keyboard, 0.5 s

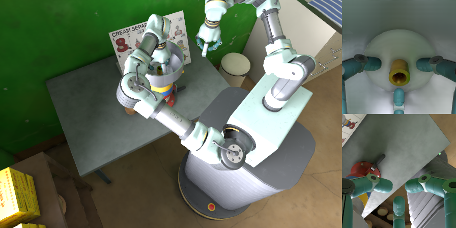R 181 756 747, 0 100 0, 68 0 -73, 22, tips 0 -19 132, 16 9 132, -16 10 133. L -26 799 669, 2 100 0, -99 2 13, 58, tips 0 36 138, 32 -18 139, -32 -19 139. Base. Camera 1055, 3 88 48, 100 -3 0

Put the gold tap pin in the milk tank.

L> r15 thumb 0 1 1
